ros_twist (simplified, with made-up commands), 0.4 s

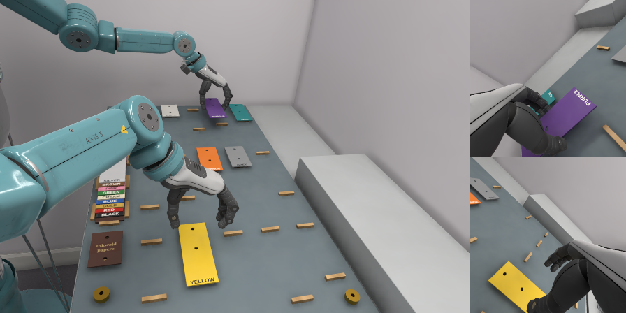R 498 -195 103, 0 0 -100, 100 0 0, 65, tips 15 7 124, 21 87 126, 4 87 125. L 637 375 68, 0 0 -100, -100 0 0, 52, tips 17 -15 125, 21 -82 126, 4 -82 126. Base. Camera 413 -629 512, 26 81 -52, 97 -24 10

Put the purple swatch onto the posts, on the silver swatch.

right_twist: {linear: {x: 0.000, y: 0.000, z: 0.000}, angular: {x: 0.00, y: 0.00, z: 0.00}}
right_gripper: {position: 0.066}
right_thumb: {thumb_x: 0.000, thumb_y: 0.000, thumb_z: 0.000}
right_index: {index_x: 0.000, index_y: 0.000, index_z: 0.000}
right_middle: {middle_x: 0.000, middle_y: 0.000, middle_z: 0.000}
left_twist: {linear: {x: -0.003, y: -0.003, z: 0.027}, angular: {x: 0.00, y: 0.00, z: 0.00}}
left_gripper: {position: 0.038}
left_thumb: {thumb_x: 0.000, thumb_y: 0.000, thumb_z: 0.000}
left_index: {index_x: 0.000, index_y: 0.000, index_z: 0.000}
left_middle: {middle_x: 0.000, middle_y: 0.000, middle_z: 0.000}
cmd_vel: {linear: {x: 0.000, y: 0.000}, angular: {z: 0.000}}
